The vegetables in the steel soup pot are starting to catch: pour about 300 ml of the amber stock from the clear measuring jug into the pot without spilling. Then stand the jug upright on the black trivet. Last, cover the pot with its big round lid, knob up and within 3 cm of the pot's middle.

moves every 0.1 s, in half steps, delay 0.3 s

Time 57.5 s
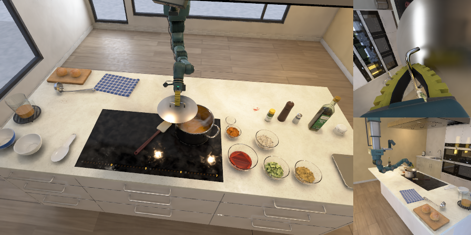C550 R507721459496563422504578563000e513709575

B500538500
B500532500
B500527500
B500521501
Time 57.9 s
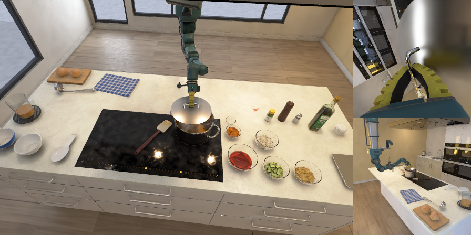C550 R527722456496563422504578563000e534709572

B500515500
B500509500
hold
hold
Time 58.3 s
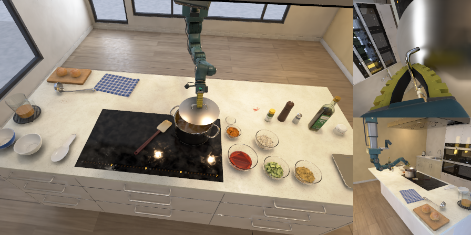C550 R538722455496563422504578563000e546709571

hold
hold
hold
R493502495
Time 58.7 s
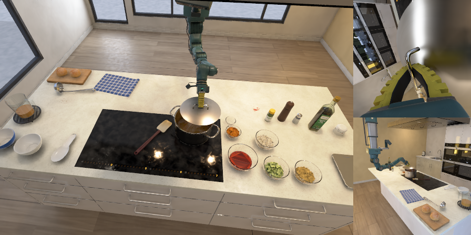C550 R539722455496563422504578563000e548709570

R485508490503500501500
R473516481503502501500
R465520474503504501500
R462526473
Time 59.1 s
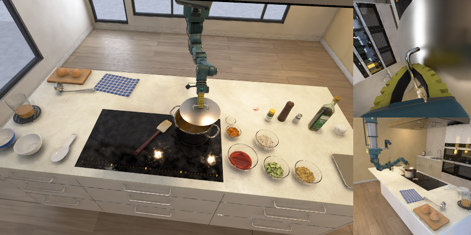C550 R539722454496563423504578563000e548709570

R469526478501502502500
R482528487
R493528495501500502500
R498522501
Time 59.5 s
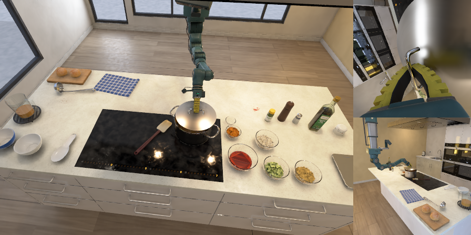C550 R532728449494565424504576565000e545706566

R499514507
R501506511
R501504511
R500502509
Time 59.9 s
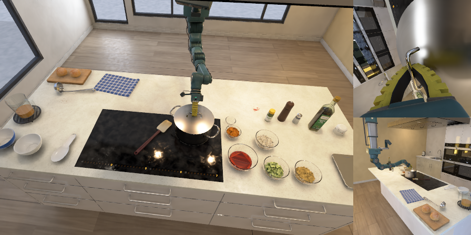C550 R530733448493565424504576565000e544707565

R498496505
R500500504
hold
hold
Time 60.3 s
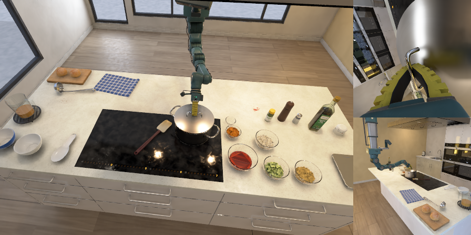C550 R530734450493565424504576565000e544709567

R499504503502500499517
hold
R499502503
hold
